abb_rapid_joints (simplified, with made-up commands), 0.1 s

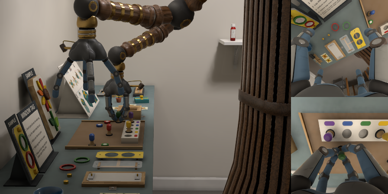R joints 82 43 -121 95 38 -73 3, 490 -328 864, 0 0 -100, 85 53 0, 6, tips 0 -13 179, 23 0 179, -1 13 179, -22 0 178. L joints -59 47 84 95 -47 -98 59, 658 163 1079, 0 0 -100, 0 -100 0, 195, tips 0 110 179, 110 0 179, 0 -110 179, -110 0 179. Torso joints 662. Base. Camera 778 1675 1365, -20 -96 -20, -98 21 0
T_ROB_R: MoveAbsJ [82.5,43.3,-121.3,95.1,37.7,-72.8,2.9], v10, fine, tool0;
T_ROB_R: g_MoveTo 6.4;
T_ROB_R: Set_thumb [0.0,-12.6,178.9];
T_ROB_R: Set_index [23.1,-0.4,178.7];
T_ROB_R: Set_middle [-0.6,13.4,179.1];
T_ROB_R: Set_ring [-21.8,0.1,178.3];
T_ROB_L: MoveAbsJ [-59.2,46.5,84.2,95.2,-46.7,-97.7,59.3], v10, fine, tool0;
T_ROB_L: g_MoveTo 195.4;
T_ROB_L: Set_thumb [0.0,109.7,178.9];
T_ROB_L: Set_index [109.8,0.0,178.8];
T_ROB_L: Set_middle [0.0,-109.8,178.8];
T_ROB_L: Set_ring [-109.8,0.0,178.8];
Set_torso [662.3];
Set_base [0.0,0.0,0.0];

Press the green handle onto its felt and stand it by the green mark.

T_ROB_R: MoveAbsJ [78.5,41.9,-118.3,97.1,37.0,-76.9,6.0], v300, fine, tool0;
T_ROB_R: g_MoveTo 0.0;
T_ROB_R: Set_thumb [0.0,-0.6,171.9];
T_ROB_R: Set_index [6.1,-0.4,169.7];
T_ROB_R: Set_middle [0.4,-3.6,168.1];
T_ROB_R: Set_ring [-5.8,0.1,169.3];
T_ROB_L: MoveAbsJ [-59.1,46.5,84.2,95.2,-46.7,-97.7,59.3], v10, fine, tool0;
Set_base [0.1,0.0,0.0];
